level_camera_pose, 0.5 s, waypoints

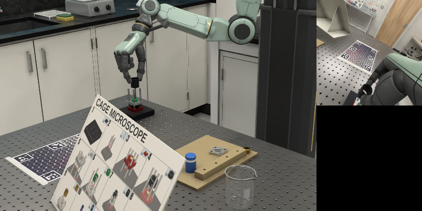R -103 510 1628, 8 98 -16, -76 -4 -65, 13, tips 20 34 149, 21 78 150, 8 54 78, -13 51 69. Camera 660, -1 36 93, 100 3 0
R474627657508598484424496435013t500500500i500500500m500500500r500500500

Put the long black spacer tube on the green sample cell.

R473628661509598484424497435000t501509498i501492498
